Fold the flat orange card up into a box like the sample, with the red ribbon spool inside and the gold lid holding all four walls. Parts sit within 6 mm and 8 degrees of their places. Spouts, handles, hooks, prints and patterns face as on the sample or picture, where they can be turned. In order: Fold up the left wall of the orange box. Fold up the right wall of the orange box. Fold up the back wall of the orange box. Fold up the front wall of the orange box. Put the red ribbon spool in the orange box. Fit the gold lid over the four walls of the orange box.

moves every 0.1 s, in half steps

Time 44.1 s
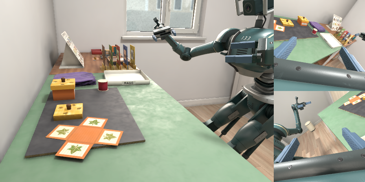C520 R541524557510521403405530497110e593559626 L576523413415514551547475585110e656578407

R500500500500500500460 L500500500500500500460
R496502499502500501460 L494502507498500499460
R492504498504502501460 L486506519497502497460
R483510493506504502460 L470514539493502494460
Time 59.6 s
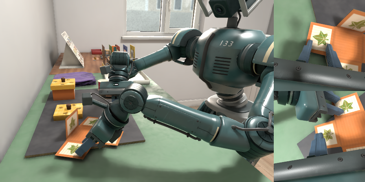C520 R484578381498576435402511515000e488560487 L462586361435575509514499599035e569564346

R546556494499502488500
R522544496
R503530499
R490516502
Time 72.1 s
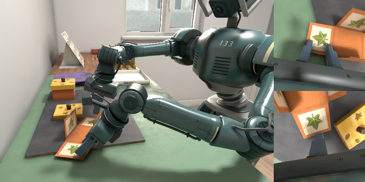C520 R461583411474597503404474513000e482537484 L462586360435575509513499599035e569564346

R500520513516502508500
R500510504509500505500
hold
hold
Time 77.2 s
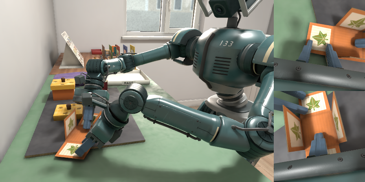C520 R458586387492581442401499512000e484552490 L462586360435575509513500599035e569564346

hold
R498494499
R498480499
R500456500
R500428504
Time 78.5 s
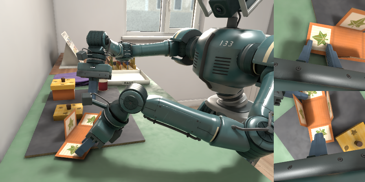C520 R460568402494592462401499512000e481538493 L462586360435575509513500599035e569564346

hold
hold
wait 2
R499506502505500503500
R498510508511500505500
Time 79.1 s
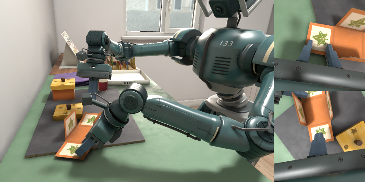C520 R460569403494593464401498512000e481538492 L462586360435575509513500599035e569564346

R499514515518502509500
R501520521525504513500
R503522524529504513500
R502524526533504515500
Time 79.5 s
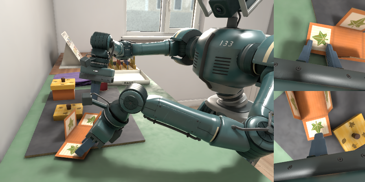C520 R461572407486597480401488513000e481536490 L462586360435575509513500599035e569564346

R500522527532506516500
R502524526530506515500
R503528524529504513500
R501532521524502510500
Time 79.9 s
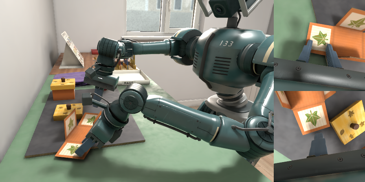C520 R461577413475597502404475512000e482534485 L462586360435575509513500599035e569564346

R499534511514502507500
R498534504
R497524492
R497510483
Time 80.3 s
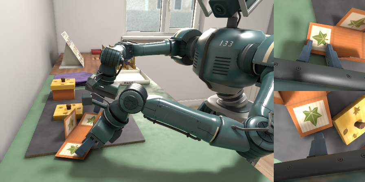C520 R461583414472596508405471511000e482536483 L462586360435575509513500599035e569564346

R499486479
R498464477
R497456462502500496500
R494456450503500495500
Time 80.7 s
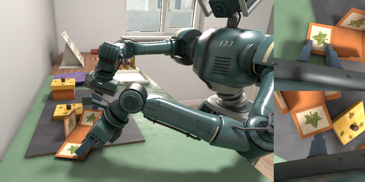C520 R461577409473596510405472512000e484532478 L462586360435575509513500599035e569564346

R492464440501500494500
R493476436496498491500
R492492433482496491500
R491508435469494491500
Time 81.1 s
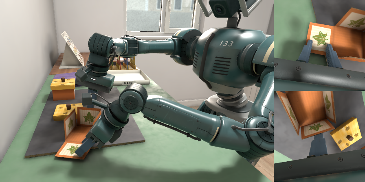C520 R459572396478597506403478511000e488529465 L462586360435575509513499599035e569564346

R490522441462494492500
R491532448461494493500
R494542459459494492500
R495546470459494492500
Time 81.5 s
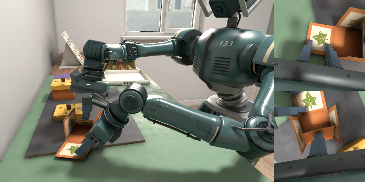C520 R458578385484596478402486512000e487536469 L462586360435575509513499599035e569564346

R497544489460496491500
R500534504462498492500
R502524514461498493500
R501518516463498493500
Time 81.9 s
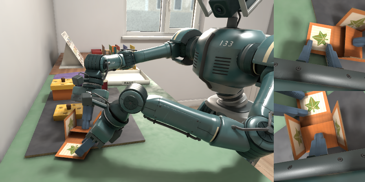C520 R458585385490587451401495512000e484547483 L462586360435575509513500599035e569564346

R499510511476498494500
hold
hold
hold
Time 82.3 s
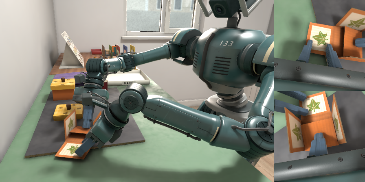C520 R458585386492580441401498511000e484551489 L462586360435575509513500599035e569564346

R500508500496500500500 L500502500
R499508497488500501500e506524514 L496490494497500496500
R499508497491500500500 L477482466489498499500
L456478437481496502500
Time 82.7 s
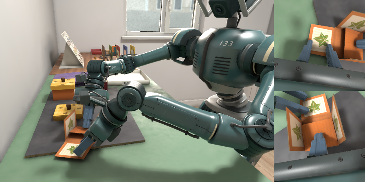C520 R458585386492576436401499512000e485554492 L460584358435576506513503599035e567561346

L449490429479496502500
L453502438479496502500
L472514463
L489520490495498502500
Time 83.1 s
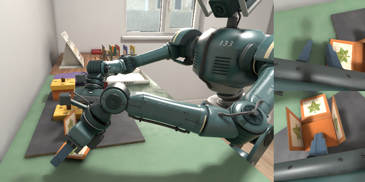C520 R458585386492576436401499512000e485554492 L451584346435575495510516598035e561555349

L498514508
L502504514
L500496513
L501494512503502499500
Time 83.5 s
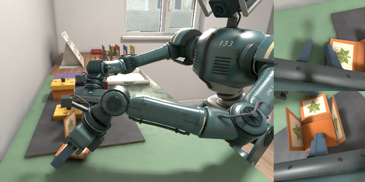C520 R458585386492576436401499512000e485554492 L451585346434575493509517598035e561557349

L499484511510502498500
L498476513519502498500
L499466520519502498500
L502458528514502498500
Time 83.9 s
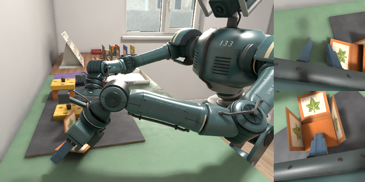C520 R458585386492576436401499512000e485554492 L451580347435576499509509599035e561554349

L501456541
L502460553
L504474567503502495500e485500517
L505494574501500489500e482500522
